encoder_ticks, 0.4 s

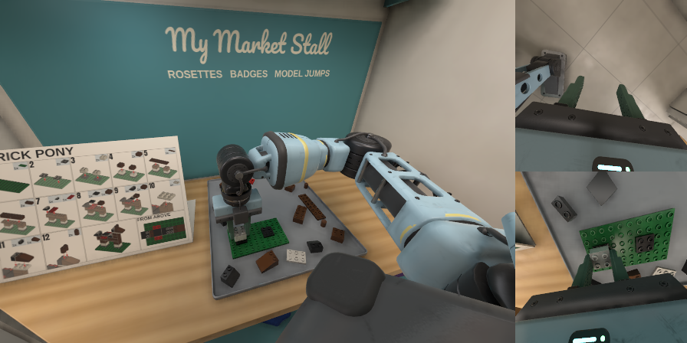R joints 123 56 -90 119 -88 91 -90, 452 -252 904, 1 0 -100, -46 -89 0, 30. L joints 22 16 -69 26 -134 22 -155, -33 293 260, -32 0 -95, 1 100 0, 60. Torso joints 361. Base. Head -45 31. Camera 194 -64 1285, 61 -61 -52, -71 -71 0
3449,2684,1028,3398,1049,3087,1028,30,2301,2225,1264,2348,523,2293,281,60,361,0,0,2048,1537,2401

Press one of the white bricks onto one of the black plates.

3445,2687,1027,3400,1045,3084,1027,0,2301,2225,1264,2347,524,2293,280,60,361,0,0,2048,1537,2401
